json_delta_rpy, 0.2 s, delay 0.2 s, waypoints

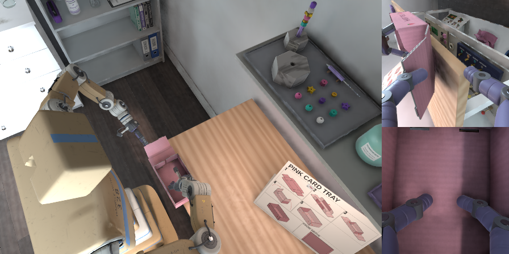R 348 2 779, -2 47 -88, 100 5 0, 29, tips 0 -24 146, 0 22 146. L 293 241 790, 22 -87 -44, -3 44 -90, 44, tips 0 31 146, 0 -30 147. Base. Camera 191 -344 2058, 25 40 -88, 88 -48 3

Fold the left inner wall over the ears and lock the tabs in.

{"right": {"position": {"x": -0.9, "y": -1.8, "z": -6.4}, "rotation": {"roll": -0.5, "pitch": -0.3, "yaw": 0.0}, "grip": 0.12, "thumb": {"thumb_x": 0.0, "thumb_y": 5.0, "thumb_z": -1.0}, "index": {"index_x": 0.0, "index_y": -8.0, "index_z": -2.0}}, "left": {"position": {"x": 26.8, "y": -47.7, "z": 51.2}, "rotation": {"roll": 10.6, "pitch": 4.5, "yaw": -5.3}, "grip": 0.37, "thumb": {"thumb_x": 0.0, "thumb_y": -0.8, "thumb_z": 0.1}, "index": {"index_x": 0.0, "index_y": -0.8, "index_z": -0.2}}, "base": {"forward": 0.1, "left": 0.0, "turn_left": 0.0}}
